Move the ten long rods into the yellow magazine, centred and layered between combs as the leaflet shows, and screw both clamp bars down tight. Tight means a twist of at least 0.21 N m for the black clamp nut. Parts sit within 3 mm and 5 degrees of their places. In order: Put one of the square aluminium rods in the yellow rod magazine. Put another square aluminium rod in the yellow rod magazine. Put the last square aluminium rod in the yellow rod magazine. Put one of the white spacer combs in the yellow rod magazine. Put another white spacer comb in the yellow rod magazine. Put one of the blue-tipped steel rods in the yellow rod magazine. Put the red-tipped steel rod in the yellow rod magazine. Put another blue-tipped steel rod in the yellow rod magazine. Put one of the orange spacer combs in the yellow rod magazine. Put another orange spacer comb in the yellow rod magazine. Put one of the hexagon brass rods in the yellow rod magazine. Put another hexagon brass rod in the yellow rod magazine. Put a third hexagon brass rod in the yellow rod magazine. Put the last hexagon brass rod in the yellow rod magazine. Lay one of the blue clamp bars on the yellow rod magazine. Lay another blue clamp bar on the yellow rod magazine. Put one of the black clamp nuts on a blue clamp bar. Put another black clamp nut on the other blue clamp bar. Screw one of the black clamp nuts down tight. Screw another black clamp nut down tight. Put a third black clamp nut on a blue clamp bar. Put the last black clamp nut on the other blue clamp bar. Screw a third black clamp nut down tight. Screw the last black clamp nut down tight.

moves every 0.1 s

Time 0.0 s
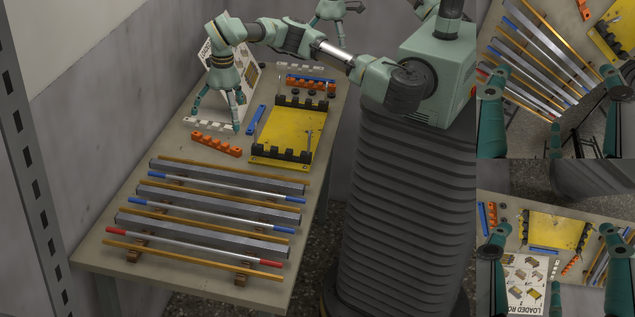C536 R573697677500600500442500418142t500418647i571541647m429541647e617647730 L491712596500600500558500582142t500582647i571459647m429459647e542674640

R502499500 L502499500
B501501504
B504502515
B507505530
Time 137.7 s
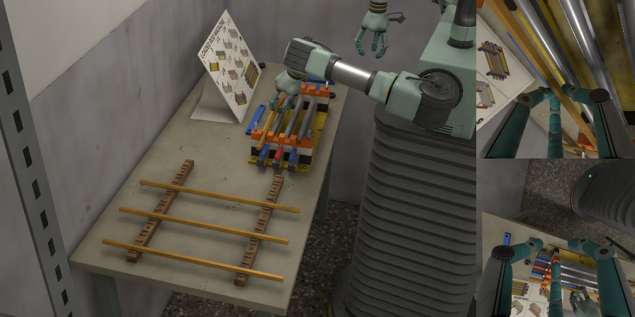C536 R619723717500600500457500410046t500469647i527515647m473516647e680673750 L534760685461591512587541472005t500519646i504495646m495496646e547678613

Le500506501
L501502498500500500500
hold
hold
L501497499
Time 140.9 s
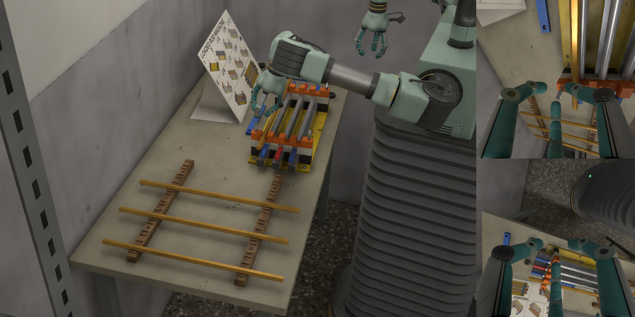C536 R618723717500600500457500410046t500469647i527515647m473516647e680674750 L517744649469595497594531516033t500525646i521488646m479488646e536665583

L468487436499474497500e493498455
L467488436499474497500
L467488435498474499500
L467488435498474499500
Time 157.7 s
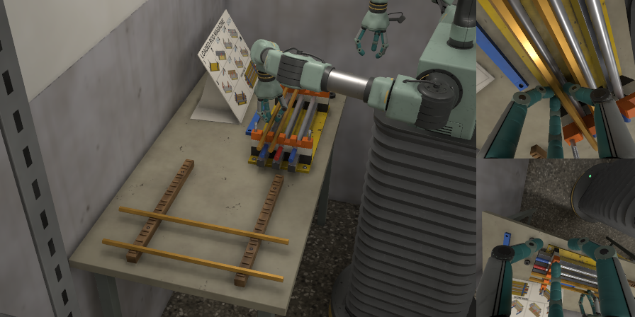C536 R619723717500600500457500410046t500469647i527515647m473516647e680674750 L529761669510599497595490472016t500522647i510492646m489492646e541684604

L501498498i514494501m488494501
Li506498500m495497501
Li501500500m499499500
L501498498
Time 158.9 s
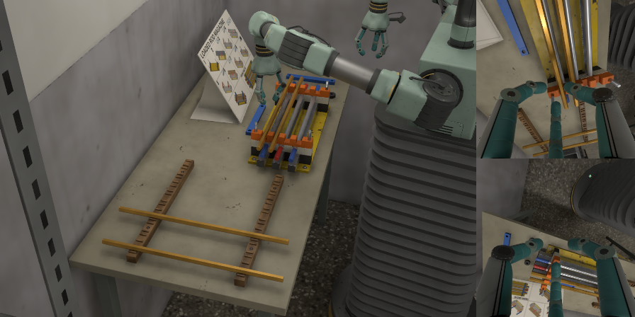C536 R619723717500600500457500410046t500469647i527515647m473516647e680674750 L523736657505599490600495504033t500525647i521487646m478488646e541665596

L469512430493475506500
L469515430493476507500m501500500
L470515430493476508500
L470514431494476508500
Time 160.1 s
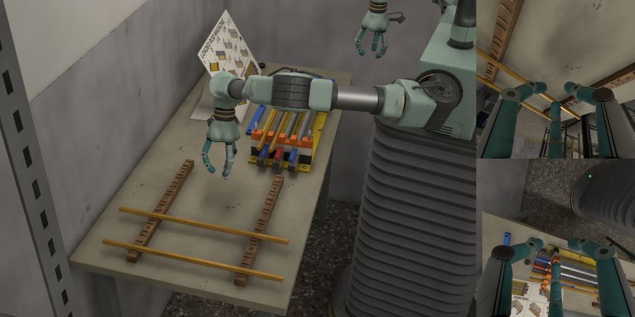C536 R619723717500600500457500410046t500469647i527515647m473516647e680674750 L487753581493595469553530579033t500525647i521487646m479488646e534671548

L472516435496479511500e502525473
L475516442497482510500e502526477
L482518456498487507500
L489519471499493504500
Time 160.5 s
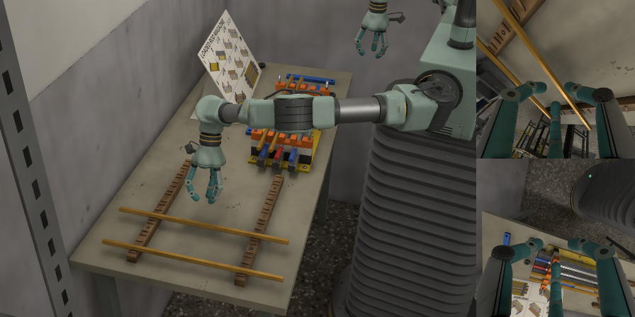C536 R618723717500600500457500410046t500469647i527515647m473516647e680674750 L478759561490593463531538587033t500525647i521487646m479488646e535679539

L496516484499497502500
L499510492
L500504497500500501500
hold
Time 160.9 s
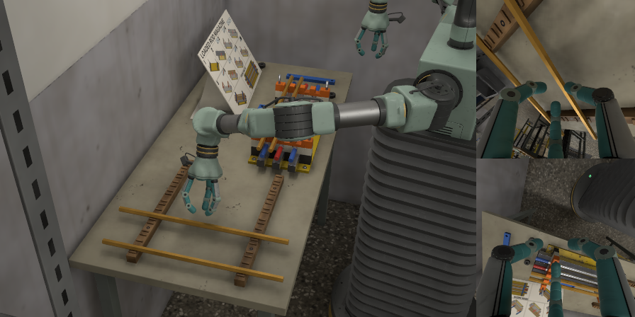C536 R618723717500600500457500410046t500469647i527515647m473516647e680674750 L476764555490592462526539588033t500525647i521487646m479488646e535683538

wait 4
L502499500
hold
hold
L501498500
hold
hold
L500509497
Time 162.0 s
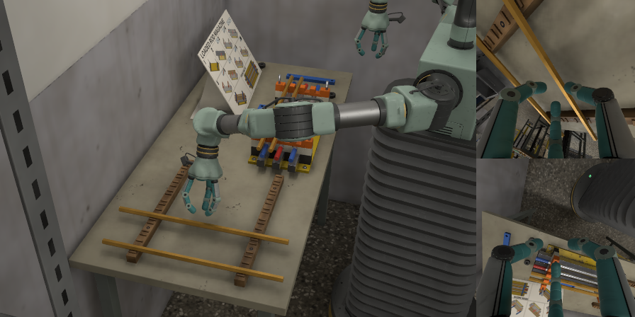C536 R618723717500600500457500410046t500469647i527515647m473516647e680674750 L476765555489592463526539588033t500525647i521487646m479488646e535683538

L499518493500500501500
L498525490
L498522490
L499516493
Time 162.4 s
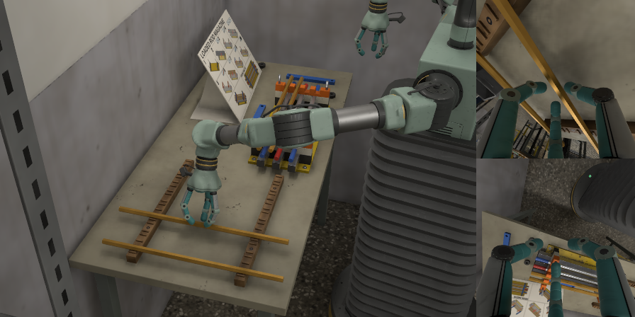C536 R618723717500600500457500410046t500469647i527515647m473516647e680674750 L475773552489592462526539588033t500525647i521487646m479488646e534688538

L500510496
hold
hold
L501498499
Lt500496500i497502500m503502500
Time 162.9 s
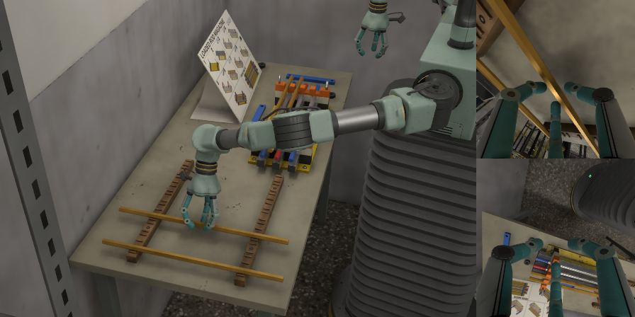C536 R618723717500600500457500410046t500469647i527515647m473516647e680674750 L475775552489592463526539588033t500524647i521487646m479488646e535690538

Lt500495500i496503500m504502500
Lt500495500m504502500
Lt500495500i496503500m504502500
Lt500497500i496503500m504502500
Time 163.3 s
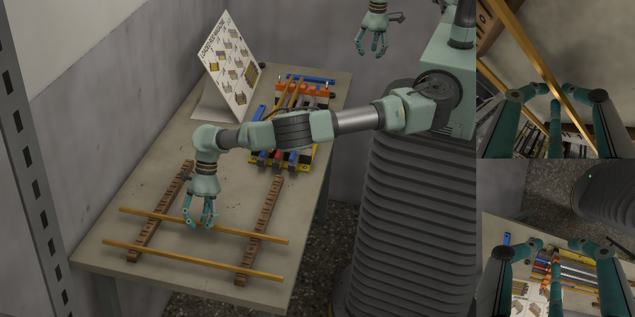C536 R618723717500600500457500410046t500469647i527515647m473516647e680674750 L475775552489592463526539588022t500519647i517491647m484490647e535690538

Lt500500499i496502500m504502500
Li495503500m504503500
Li495503500m504503500
Li495503500m505503500
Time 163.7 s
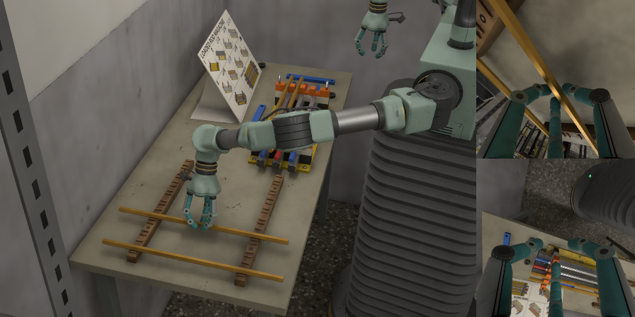C536 R618723717500600500457500410046t500469647i527515647m473516647e680674750 L475775551489592462526539588017t500520646i512492647m488492647e535690538

Li495504499m505503499
Lt500500501i494504499m505504499
Li494504499m505504499
Li494505499m505504499
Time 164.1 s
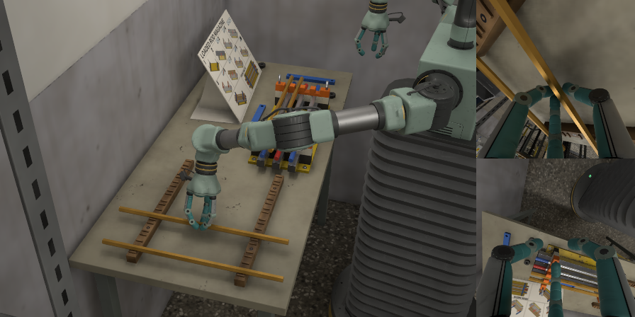C536 R618723717500600500457500410046t500469647i527515647m473516647e680674750 L475775551489592462526539588012t500521648i508493648m491493648e535690538

Lt500499499m506505499
Lt500487494i486510490m514509491
Lt500476488i474517478m525516479
L502498501t500469481i466521465m533521466
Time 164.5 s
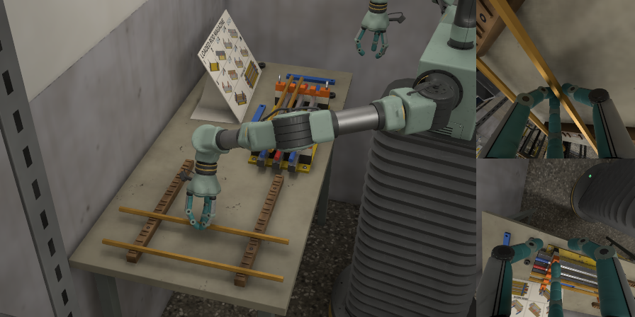C536 R618723717500600500457500410046t500469647i527515647m473516647e680674750 L475775551489592462526539588006t500519647i505495647m495495646e535690538

L502487501t500470482i467521467m531520468
L503475503500501500500t500470482m531520468
L508463512501504500500m531520469
L517457525502507499500
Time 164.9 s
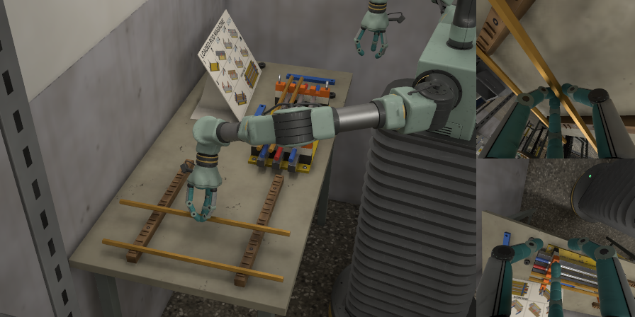C536 R618723717500600500457500410046t500469647i527515647m473516647e680674750 L476768554488592463529539588005t500519647i505495646m495496646e535686537

L525462538502511498500
L530471547502513498500
L533479551502515497500
L533481552503515497500
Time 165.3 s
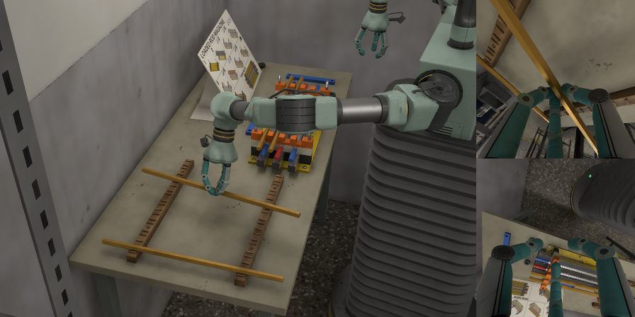C536 R618723717500600500457500410046t500469647i527515647m473516647e680674750 L486758571485594468544535582005t500519647i505495646m495496646e536677537

L532481551503516497500
L533481551503515498500
L533480551503515498500
L534481551502515498500
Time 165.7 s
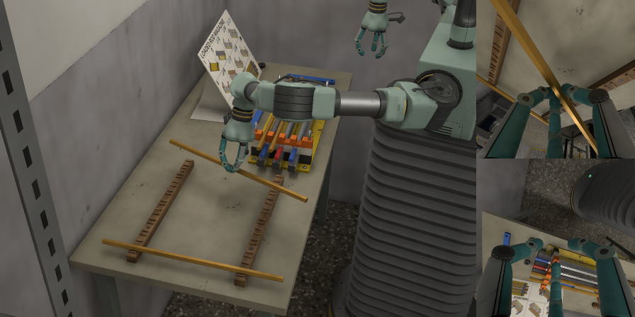C536 R618723717500600500457500410046t500469647i527515647m473516647e680674750 L498752590482595475561531573005t500519647i505495646m495496646e535672542

L533481551502516499500
L533481551502516499500
L533481551502516499500
L533481550502515499500
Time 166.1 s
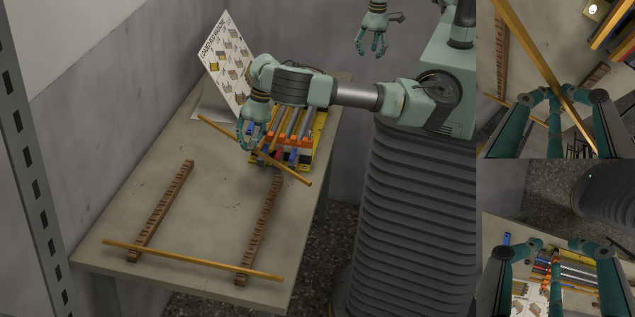C536 R618723717500600500457500410046t500469647i527515647m473516647e680674750 L510747609478596481575529560005t500519647i505495646m495496646e534667553

L533481550502516500500
L533481550502515500500
L533481550502516500500
L533481550501516500500
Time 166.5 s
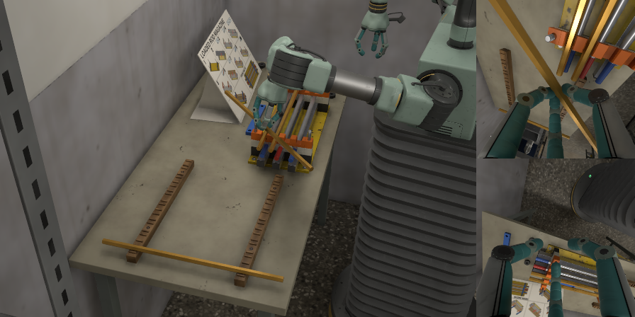C536 R618723717500600500457500410046t500469647i527515647m473516647e680674750 L522741628474596487585529544005t500519647i505495646m495496646e535663566

L533481550501516501500
L533481550501516501500
L532481549501515501500
L532481549501515501500
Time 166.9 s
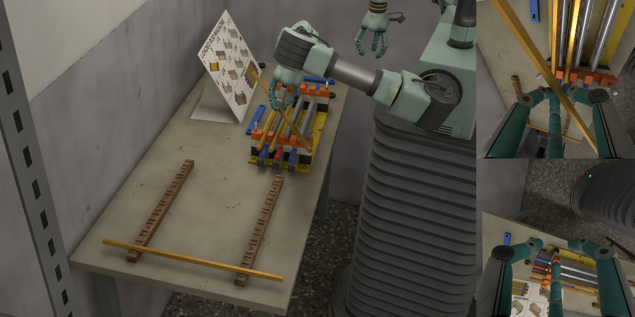C536 R619723717500600500457500410046t500469647i527515647m473516647e680674750 L533735647471595493592530526005t500519647i505495646m495496646e538659582

L532481549501516502500
L533482550501516502500
L533485549501517502500
L532491548501517503500e519502542
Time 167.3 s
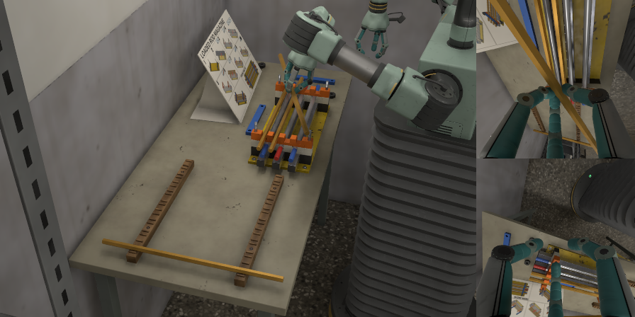C536 R619723717500600500457500410046t500469647i527515647m473516647e680674750 L545730666468595500594532507005t500519647i505495646m495496646e545655599

L528505541500519503500
L523521532500519504500
L514536519500518504500
L508544509500516504500
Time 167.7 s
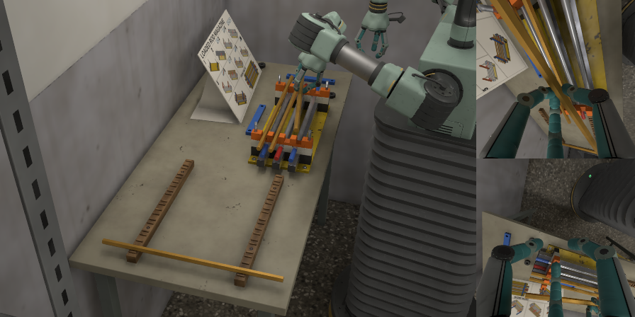C536 R619723717500600500457500410046t500469647i527515647m473516647e680674750 L552739678464593507592537485005t500519647i505496646m495496646e550660610

L503541502500513503500
L502531499500509502500
L502518498500505501500
L502509498500503501500
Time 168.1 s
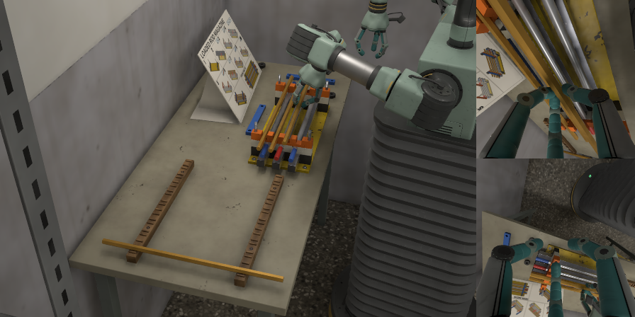C536 R618723717500600500457500410046t500469647i527515647m473516647e680674750 L553752679463592511589539475005t500519647i505496646m495496646e549668613

L502502498
hold
hold
hold
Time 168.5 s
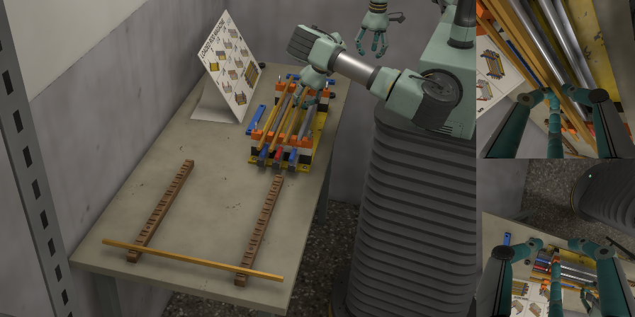C536 R619723717500600500457500410046t500469647i527515647m473516647e680674750 L553752679462592511588540474005t500519647i505496646m495496646e549669613

hold
hold
hold
L501496497
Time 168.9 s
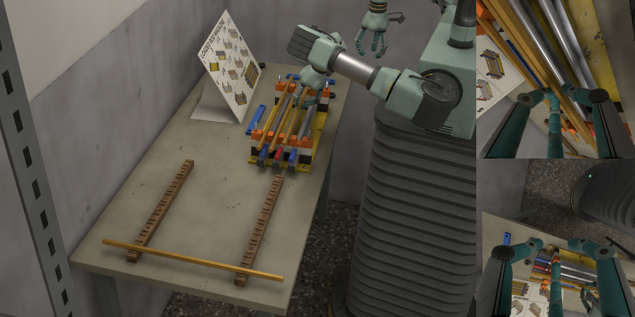C536 R619723717500600500457500410046t500469647i527515647m473516647e680674750 L553752679462592511588539474005t500519647i505496646m495496646e549669613

hold
hold
hold
L499502499
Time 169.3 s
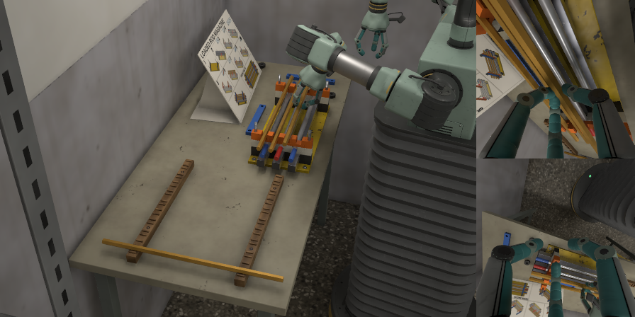C536 R619723717500600500457500410046t500469647i527515647m473516647e680674750 L553752678462592511588539474005t500519647i505496646m495496646e548669613

L498507500500500499500
L498510500
L499509500
L500509499
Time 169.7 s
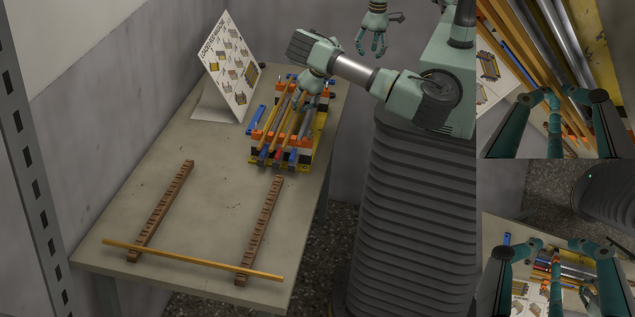C536 R618723717500600500457500410046t500469647i527515647m473516647e680674750 L552757679463592511589539474005t500519647i505496646m495496646e548672613

L501509498
L502507498
L501504498
hold
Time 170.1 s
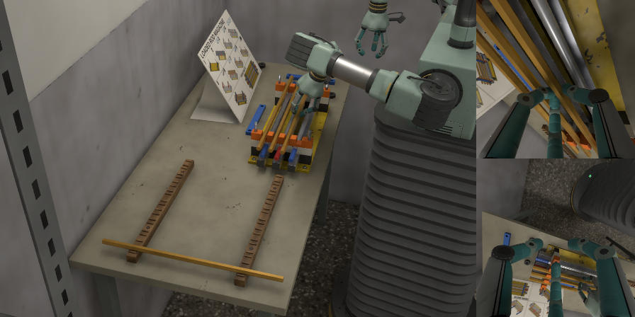C536 R619723717500600500457500410046t500469647i527515647m473516647e680674750 L552760679463592511589539474005t500519647i505496646m495496646e548675614

L501499498
hold
hold
L501497498
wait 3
L500499499t500472483i469519470m529519471
Lt500481490i483512484m516511485
Lt500496497i504500496m495499497
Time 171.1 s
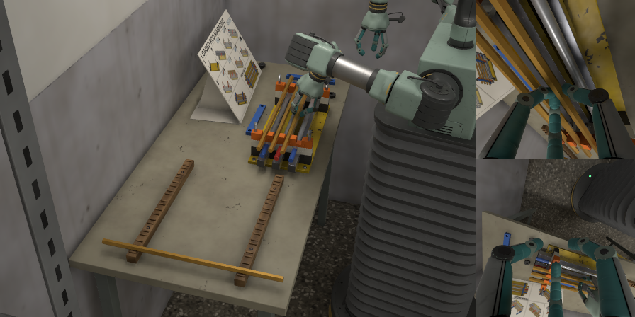C536 R619723717500600500457500410046t500469647i527515647m473516647e680674750 L552760679463592511589539474006t500519646i505495646m495495646e548675614

Lt500504500i516493500m484493501
Li516494502m484494502
Lt500504501i515494503m486494503
L501498498i506497501m495498501
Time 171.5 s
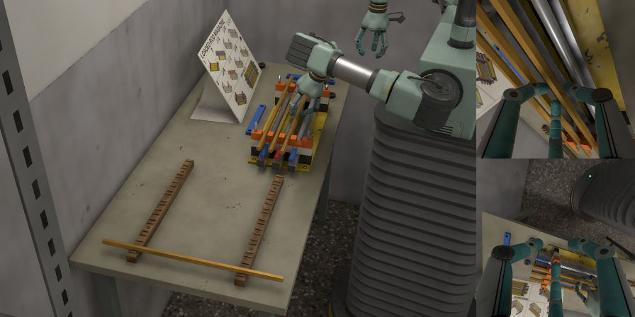C536 R619723717500600500457500410046t500469647i527515647m473516647e680674750 L552760679463592511589539474030t500523647i520489646m480489646e548675614

Lt500501500i501499500
L503494498t500499500m501500500
L506485497i498501500
L505475491500499500500t500501500i499500500m500499500
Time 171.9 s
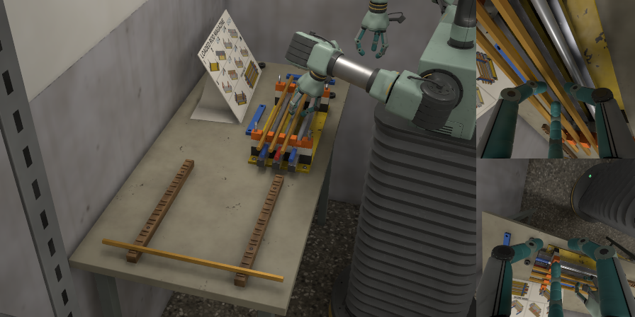C536 R619723717500600500457500410046t500469647i527515647m473516647e680674750 L552759679463592511589539474032t500523647i521488647m479488647e548674614

L495471476500495499500t500501500
L482474460500490497500i501499500
L471485444501485496500
L466494436501482495500
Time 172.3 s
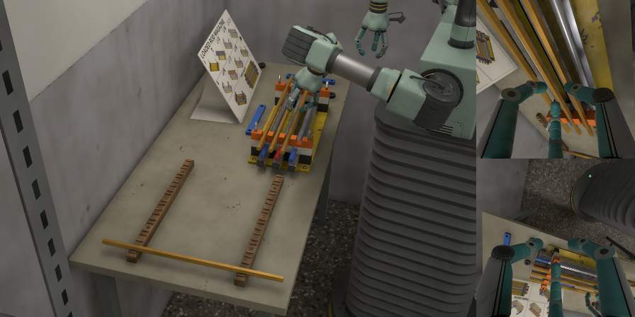C536 R619723717500600500457500410046t500469647i527515647m473516647e680674750 L548750667465593508592536484033t500524647i521488647m479487647e543666602

L464500431500481495500
L464500431500480496500
L464501431500480497500e485505438
L465501432499480497500e489505439
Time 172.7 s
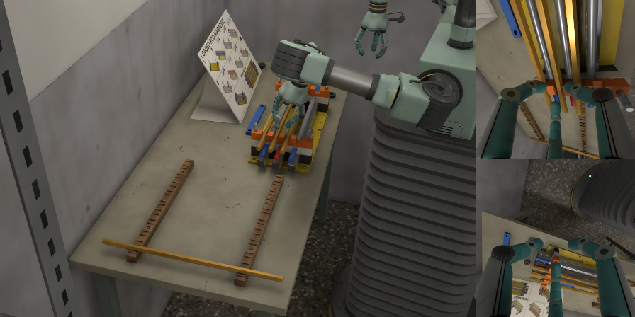C536 R618723717500600500457500410046t500469647i527515647m473516647e680674750 L534750641469595500595531507033t500524647i522487647m479487647e535666579

L464501432499481497500e493506438
L464500431499481498500
L464501431499480498500
L464501431499480499500
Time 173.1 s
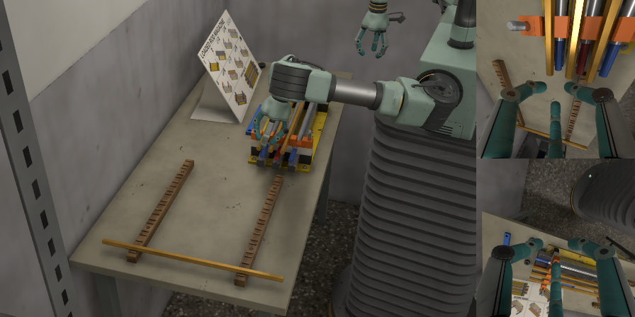C536 R619723717500600500457500410046t500469647i527515647m473516647e680674750 L520751616473596492591528530033t500524647i522487647m479487647e534668555

L464500432499480499500
L464500432498481499500
L464500432498480500500
L464501431498480500500
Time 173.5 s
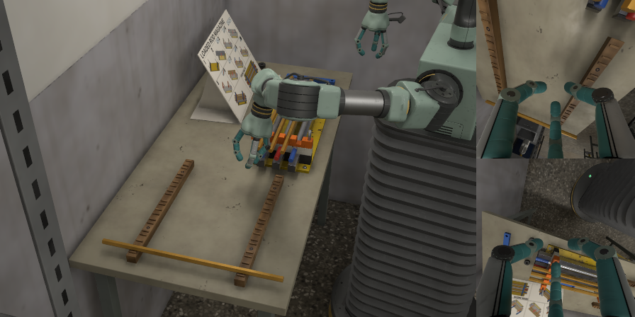C536 R619723717500600500457500410046t500469647i527515647m473516647e680674750 L507752591477596484581527552033t500524647i522487647m479487647e537669537

L464501431498480501500
L464501431497481501500
L464501432497481502500e508513476
L465500433497481502500e506515481
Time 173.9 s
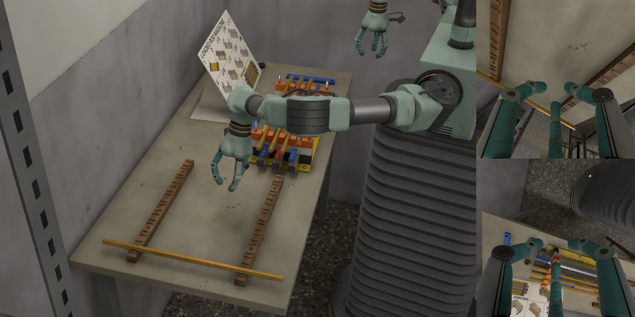C536 R619723717500600500457500410046t500469647i527515647m473516647e680674750 L493752566482595477565530570033t500524647i522487647m479487647e541672524

L465501432497480502500
L465500432497481503500
L465501432496481503500
L467504437496481504500
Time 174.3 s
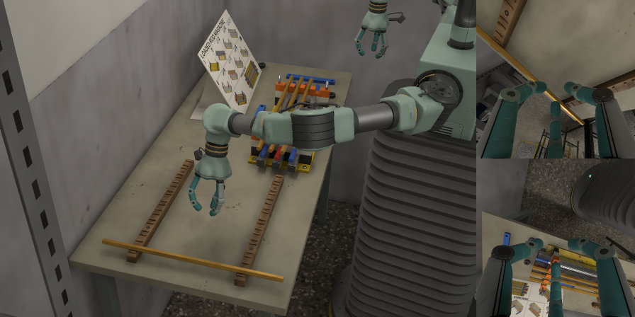C536 R618723717500600500457500410046t500469647i527515647m473516647e680674750 L481753543486594470548533581033t500524647i522487647m479487647e543676519

L472513447496482504500
L479522461496485504500
L488526476
L495524486
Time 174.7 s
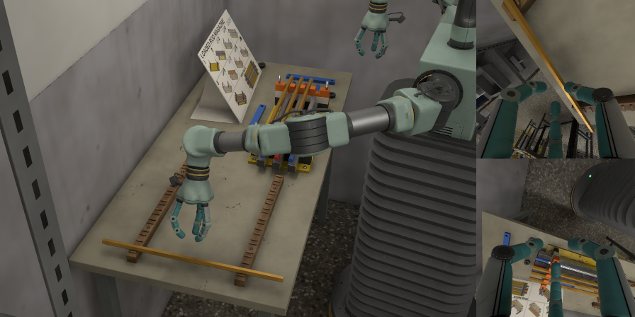C536 R618723717500600500457500410046t500469647i527515647m473516647e680674750 L471759525489592463528538588033t500524647i522487647m479487647e540683523

L499517493500499501500
L501509496
L501503499
hold
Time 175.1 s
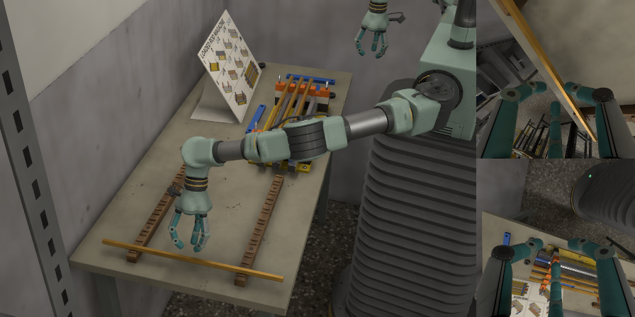C536 R618723717500600500457500410046t500469647i527515647m473516647e680674750 L470765522489592463526539588033t500524647i522487647m479487647e540686524

hold
L501498500
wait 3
L502498501
hold
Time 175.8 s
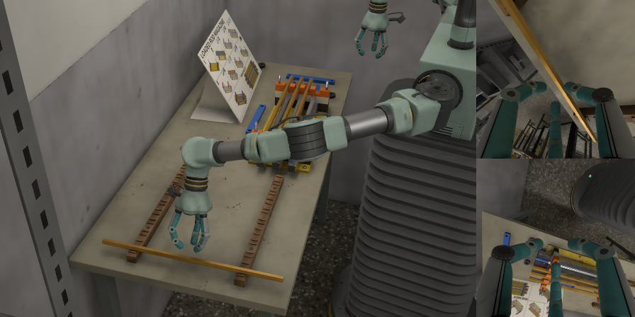C536 R618723717500600500457500410046t500469647i527515647m473516647e680674750 L470765522489592463526539588033t500524647i522487647m479487647e540686524

hold
hold
L501508497
L500517493
L499522491499501501500
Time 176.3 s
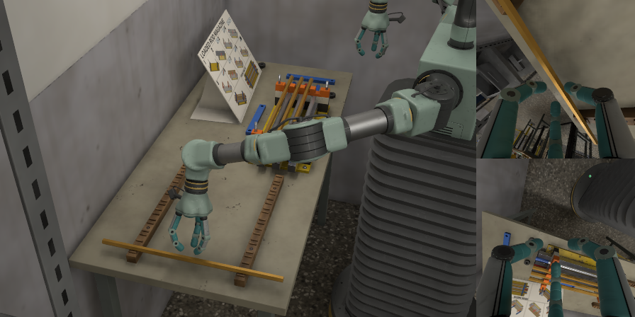C536 R619723717500600500457500410046t500469647i527515647m473516647e680674750 L470768521489592463526539588033t500524647i522487647m479487647e540688524

L499521491
L500515493
L500509496500500500500
hold
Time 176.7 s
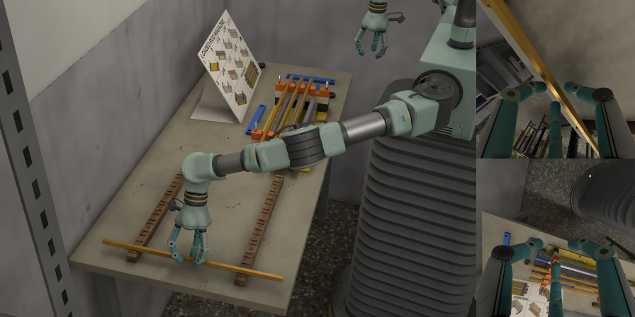C536 R618723717500600500457500410046t500469647i527515647m473516647e680674750 L469775518489592462527540588033t500524647i522487647m479487647e539693525

L501500500
hold
Lt500495500i496502500m504503500
hold
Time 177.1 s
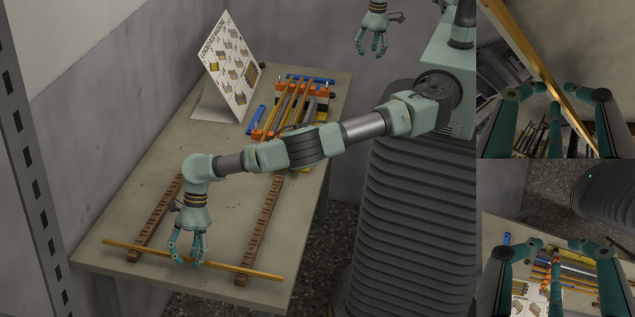C536 R618723717500600500457500410046t500469647i527515647m473516647e680674750 L469776518489592462527540588029t500522647i520488647m480489647e539693526

Lt500494500i496503500m505503500
Lt500495500i495503500m505503500
Lt500495500m505503500
Lt500500499i495503500m501501500
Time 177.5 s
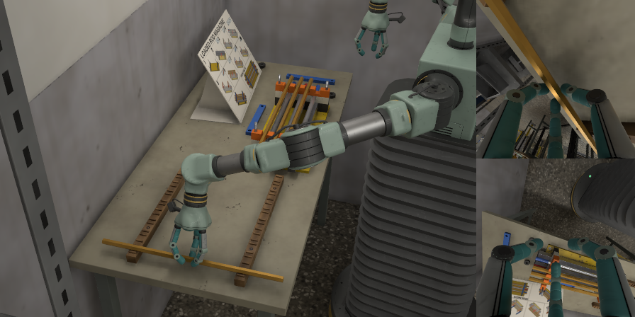C536 R618723717500600500457500410046t500469647i527515647m473516647e680674750 L469775518489592462527540588020t500518648i516490647m485490648e539693526

Lt500500499i495504499
Li494504499
Li494504499
hold
